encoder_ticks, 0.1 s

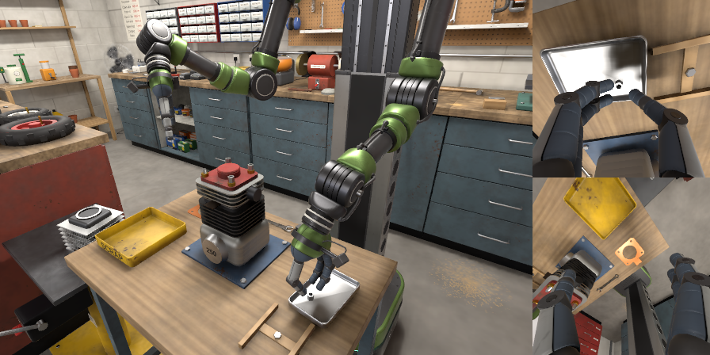R joints 22 15 107 41 -106 121, 534 -334 311, 0 0 -100, -59 -81 0, 126, tips 0 -75 146, 12 74 147, -12 74 147. L joints -6 11 67 12 -39 161, 589 155 48, 1 0 -100, 95 -31 1, 21, tips 0 19 146, 12 -18 147, -12 -19 146. Torso joints 755. Base. Camera 1027 395 549, -70 -56 -44, -61 79 -4
2304,2219,3268,2509,840,3424,126,0,-75,146,12,74,147,-12,74,147,1983,2179,2810,2185,1602,3882,21,0,19,146,12,-18,147,-12,-19,146,755,0,0,2048

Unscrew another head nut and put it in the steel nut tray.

2304,2219,3268,2509,841,3424,126,0,-75,146,12,74,147,-12,74,147,1984,2179,2820,2184,1586,3885,21,0,19,146,12,-19,147,-12,-19,146,755,0,0,2048
